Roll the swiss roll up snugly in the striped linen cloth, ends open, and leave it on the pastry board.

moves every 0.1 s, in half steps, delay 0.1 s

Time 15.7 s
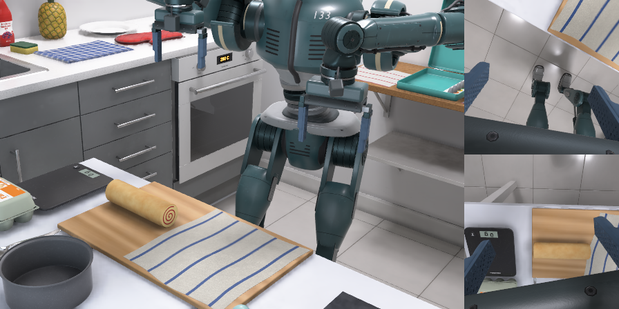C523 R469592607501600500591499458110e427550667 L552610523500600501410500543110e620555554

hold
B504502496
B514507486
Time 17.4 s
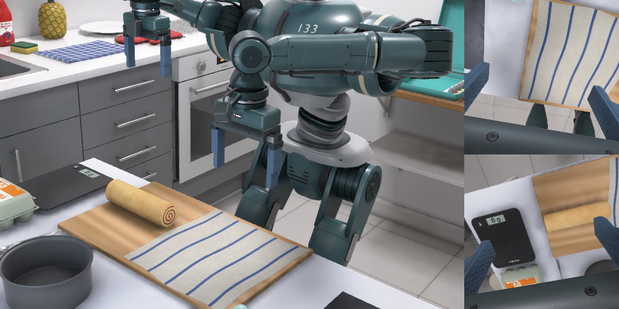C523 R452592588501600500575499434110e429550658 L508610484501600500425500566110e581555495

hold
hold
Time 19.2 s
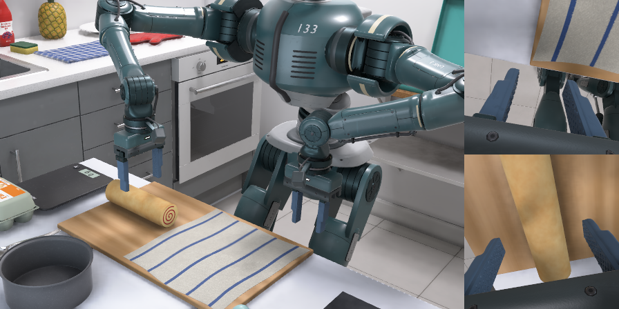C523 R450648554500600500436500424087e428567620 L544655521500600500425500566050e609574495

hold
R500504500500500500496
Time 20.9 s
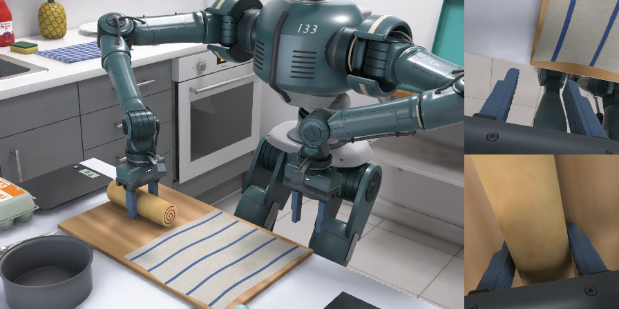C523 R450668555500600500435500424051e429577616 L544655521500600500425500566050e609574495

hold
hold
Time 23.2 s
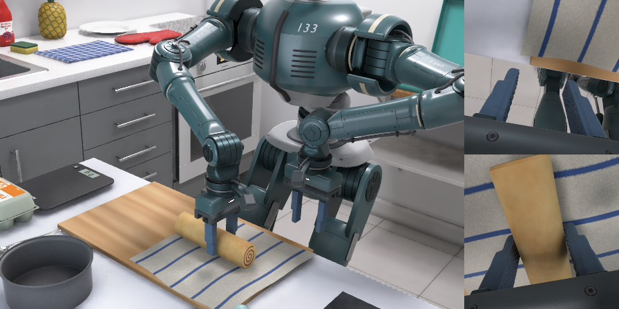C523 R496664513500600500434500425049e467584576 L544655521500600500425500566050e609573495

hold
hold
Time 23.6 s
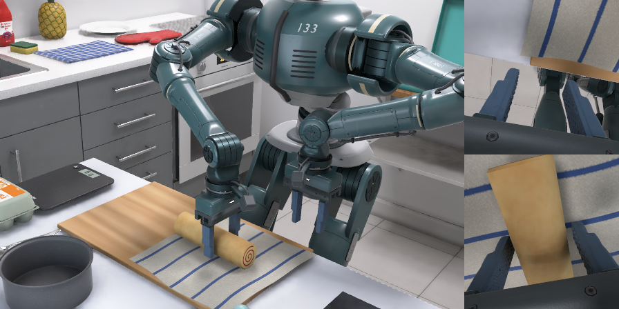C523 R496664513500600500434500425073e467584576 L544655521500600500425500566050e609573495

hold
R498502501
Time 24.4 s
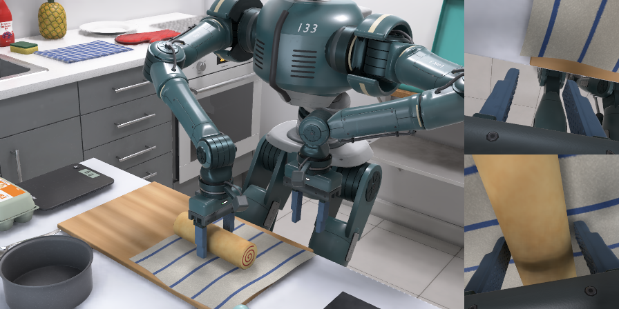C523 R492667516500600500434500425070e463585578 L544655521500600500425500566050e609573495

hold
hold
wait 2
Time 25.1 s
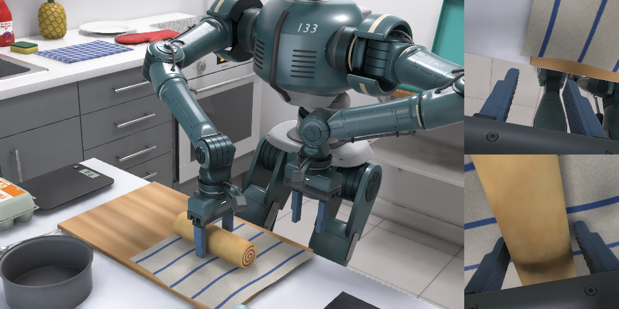C523 R492667516500600500434500425066e463585579 L544655521500600500425500566050e609573495

hold
hold
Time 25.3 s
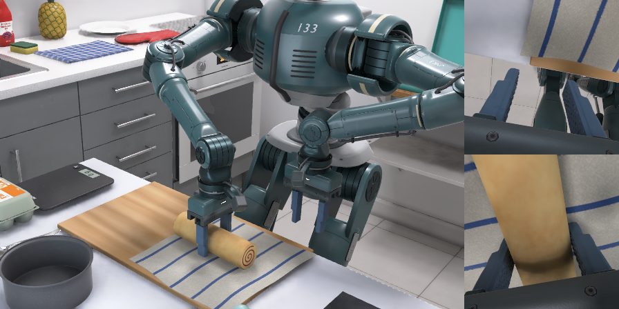C523 R492667516500600500434500425053e463585579 L544655521500600500425500566050e609573495

hold
hold
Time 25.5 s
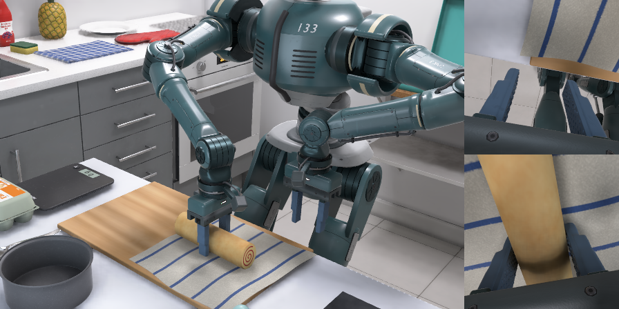C523 R492667516500600500434500425048e463585579 L544655521500600500425500566050e609573495

hold
R500490500
R503480496
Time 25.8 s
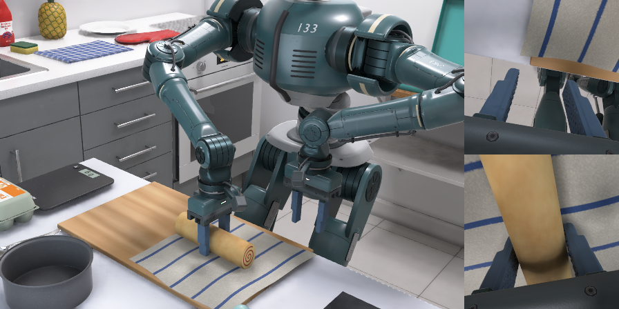C523 R492667516500600500434500425047e463585579 L544655521500600500425500566050e609573495

R508480489
R513490482
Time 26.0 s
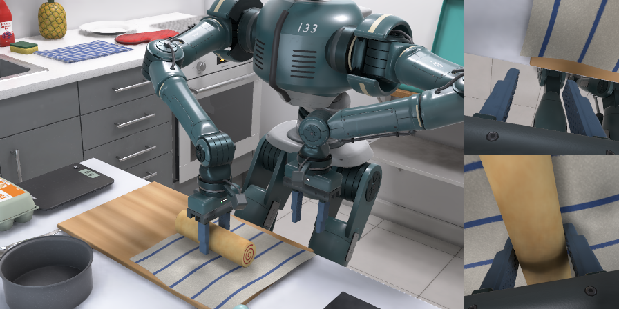C523 R492664516500600500434500425047e463583578 L544655521500600500425500566050e609573495

R518496477
R519498476
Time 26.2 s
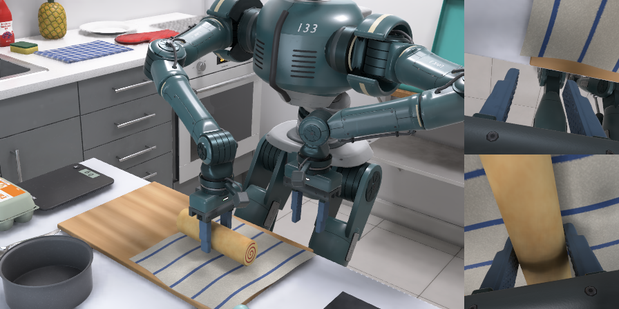C523 R493664514500600500434500425047e464584578 L544655521500600500425500566050e609573495

R512500485
hold
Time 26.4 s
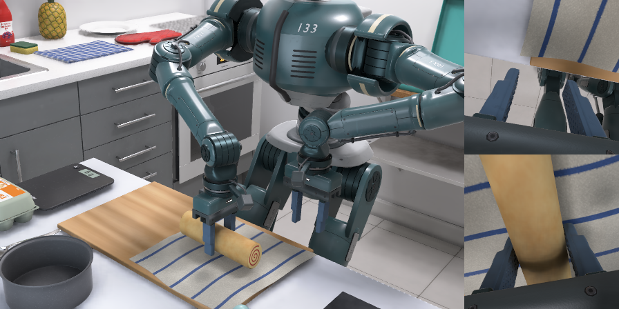C523 R496664511500600500434500425047e468585576 L544655521500600500425500566050e609573495

hold
hold
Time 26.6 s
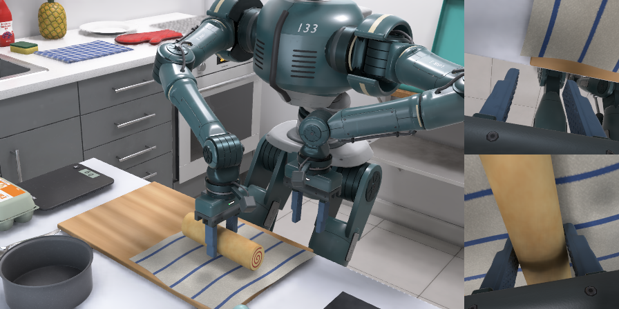C523 R496664511500600500434500425047e469585576 L544655521500600500425500566050e609573495

R500508500
R500518500500500500523
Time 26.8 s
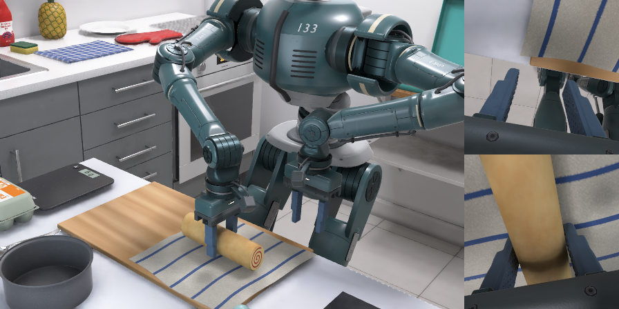C523 R496664511500600500434500425047e468585576 L544655521500600500425500566050e609573495

R500514500
R500504500
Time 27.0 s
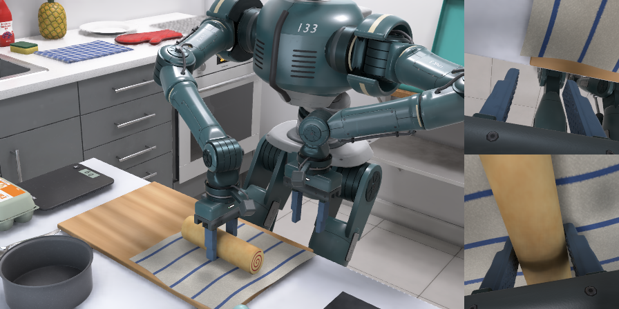C523 R496666511500600500434500425052e469586576 L544655521500600500425500566050e609573495

hold
hold
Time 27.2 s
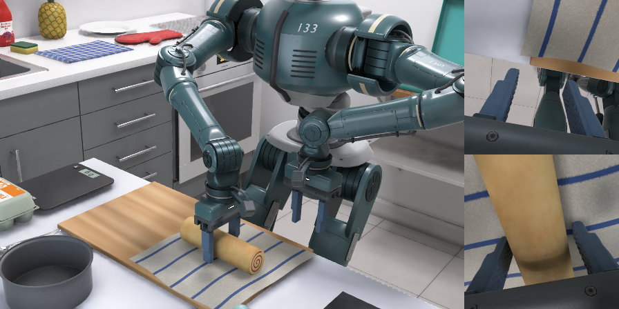C523 R496666511500600500434500425070e469586576 L544655521500600500425500566050e609573495

hold
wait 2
R500458500 L500502500
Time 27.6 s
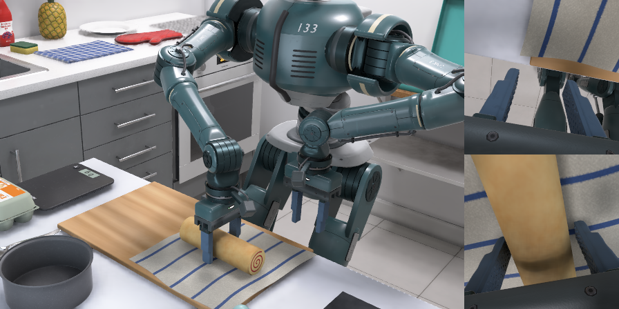C523 R496666511500600500434500425070e469586576 L544655521500600500425500566050e609573495

R499420503500498500503
R494418519498482501500 L500502500
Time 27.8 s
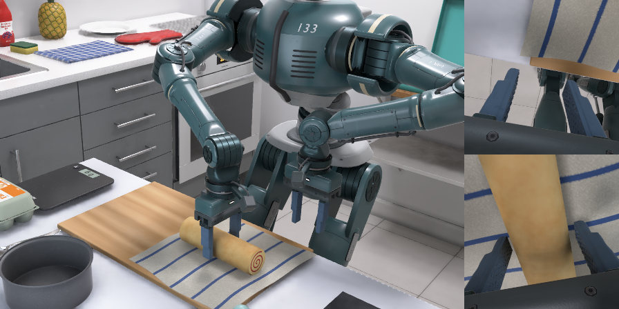C523 R496658511500600500434500425073e467581576 L544655521500600500425500566050e609574495

R492446540501464502500 L500502500
R488472560501444502500e447464532 L500504500
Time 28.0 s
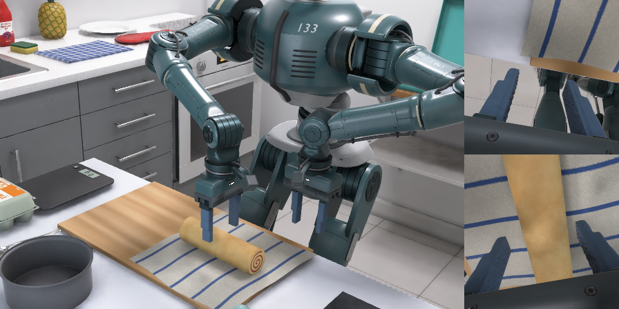C523 R495652515500600500444499417073e462577578 L544656521500600500425500566050e609574495

R488488572502430499500e442474539
R489498578502424499500e446478539 L500502500
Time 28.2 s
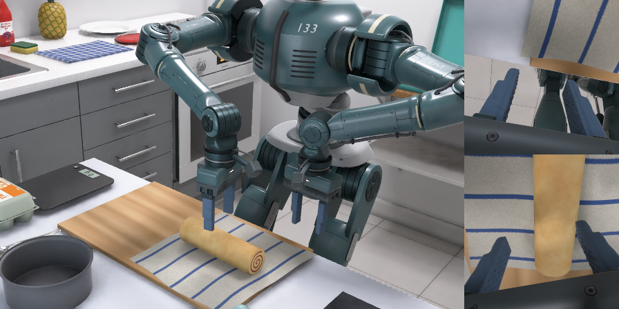C523 R494651520499600499460499408073e459575580 L544656521500600500425500566050e609574495

R495502577502422499493e452486538 L497502499
R504508572500422500500 L492504497
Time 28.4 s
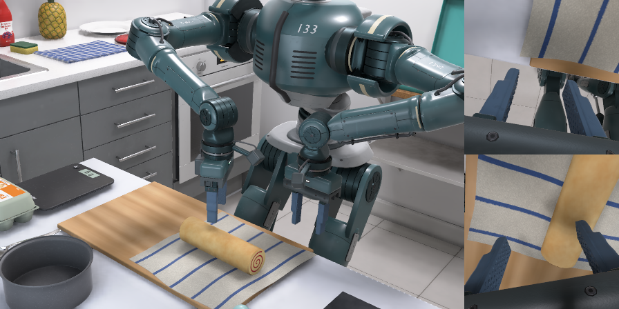C523 R493650530500600500494500400068e451572586 L544656521500600500425500566050e609574495

R513516568500424500490 L486506498
R521522561503424501500 L481508498
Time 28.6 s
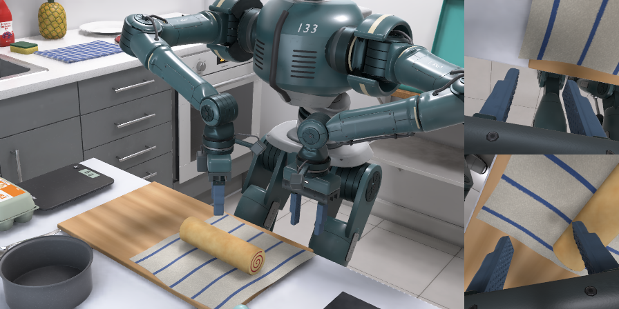C523 R494652537500600499522499402058e448572589 L542657521500600500425500566050e607574495

R528524558503424501492 L480508497
R534526557502422499500 L480508497
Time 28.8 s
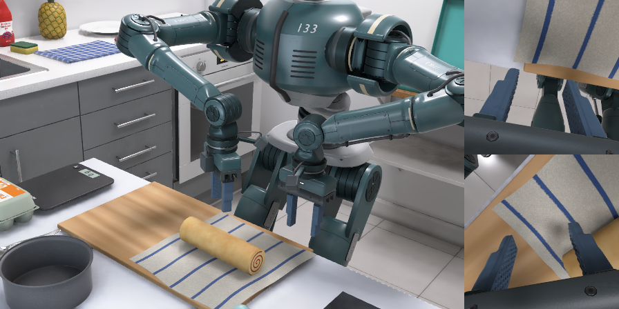C523 R496654542500600500542500409054e447572590 L541658521500600500425500566050e606574494

R532526553500428500500 L480508497
R520518535500454500500 L486506498
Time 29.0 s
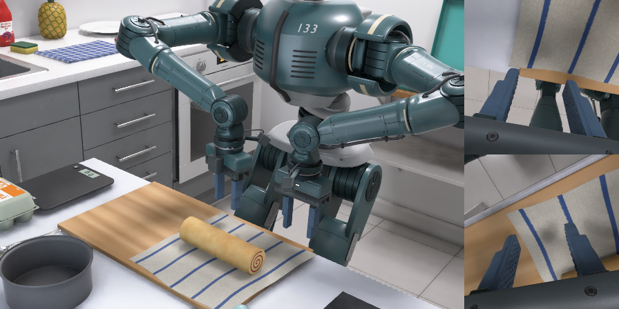C523 R500657548500600500565500424050e446573590 L539658520500600500425500566050e603575494

hold
R500500500
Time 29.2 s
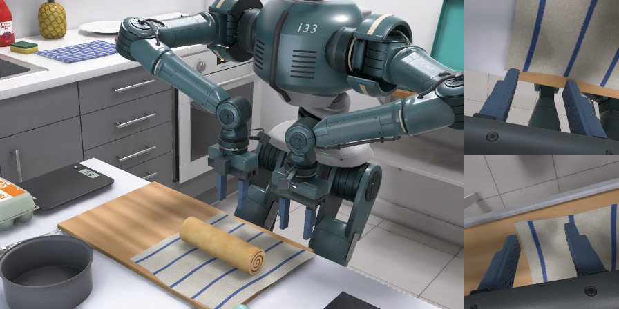C523 R502658551500600500575500434050e446574590 L537659520500600500425500566050e601575493

hold
R499502498 L501502502
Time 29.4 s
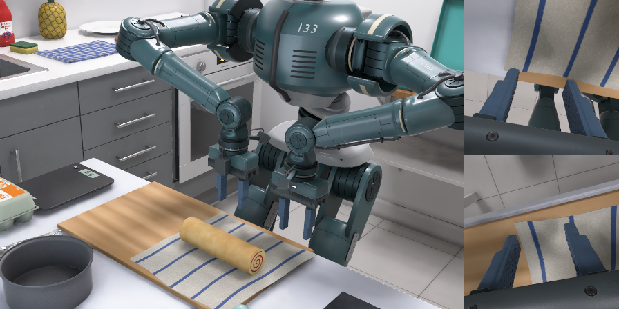C523 R502658551500600500575500434050e446574590 L537659520500600500425500566050e601575493

R500520496 L503520501
R499540494 L503540501e486510498
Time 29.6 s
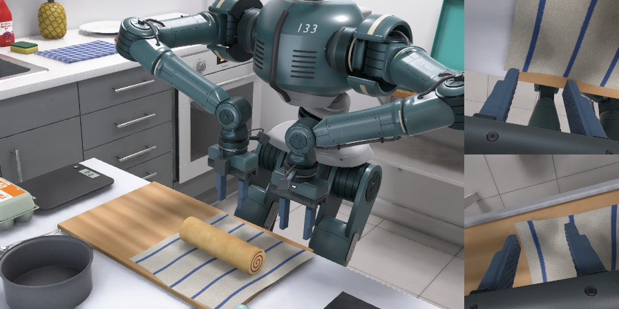C523 R502659550500600500575500434050e447575590 L537660520500600500425500566050e601576493

R500544496 L501542502e483512498
R500536496e506518495 L500534500
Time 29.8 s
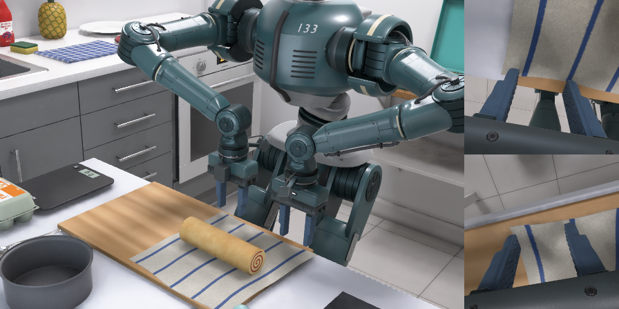C523 R501664550500600500575500434050e447578589 L538665520500600500425500566050e599577493

R501526497e506508495 L501526502
R500518500 L500520500
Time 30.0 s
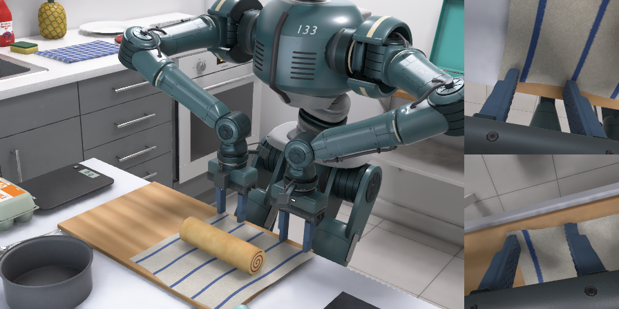C523 R502667549500600500575500434050e448579589 L538668520500600500425500566050e598578493

R501512502
hold
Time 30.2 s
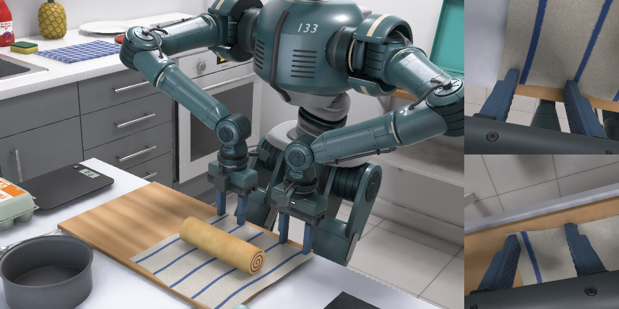C523 R502668549499600500575500434050e449579588 L538668520500600500425500566050e598578493

hold
R501508497501500497490 L496508500500500500490
R503506494501500497490 L492506502500500500490
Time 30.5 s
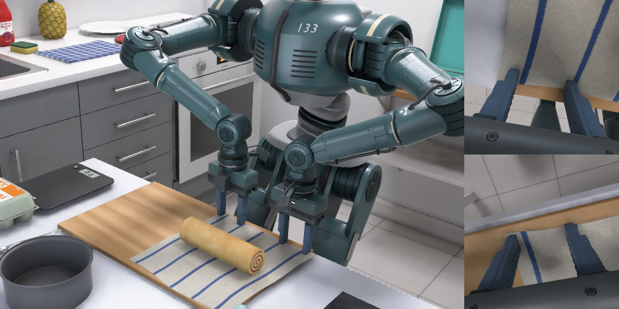C523 R502668549499600500575500434050e449579588 L538668520500600500425500566050e598578493

R504506491500500500490 L490506503500502500490
R504506491500500500490 L492506502500500500490
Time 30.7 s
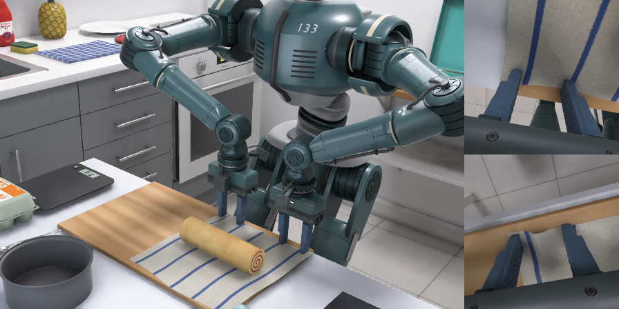C523 R502668549500600500575500434041e449579588 L537668521500600500425500566040e597578493

R504506491499500498490 L492506502500500500490
R503506492500500500490 L492506502500500500490
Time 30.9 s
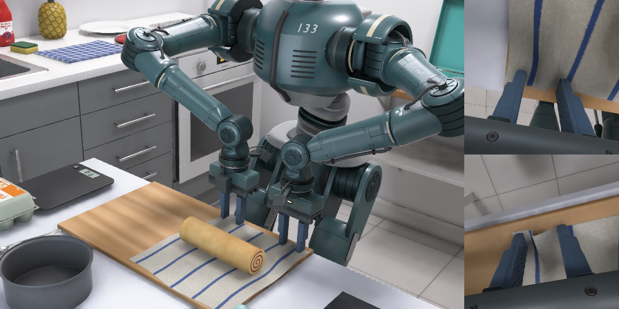C523 R502668548500600500575500434029e450580588 L536668521500600500425500566029e595578493

R504506491500500500490 L492506502502500499490
R504506491500500500490 L492506502502500499490
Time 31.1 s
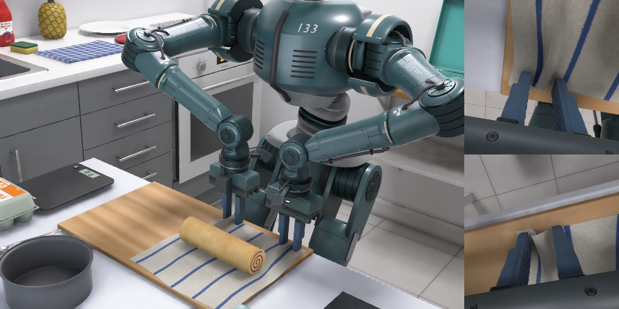C523 R503668547500600500575500434021e450580587 L535668521500600499425500566021e595578492

R504506491499500498491 L492506502500500500491
R503506492500500500494 L492506502500500500494
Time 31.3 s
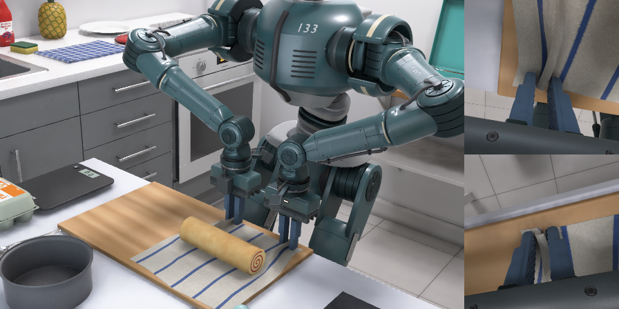C523 R503668546500600500575500434012e451580587 L534668522500600500425500566012e594578492

R502506495500500500495 L494506501500500500495
hold
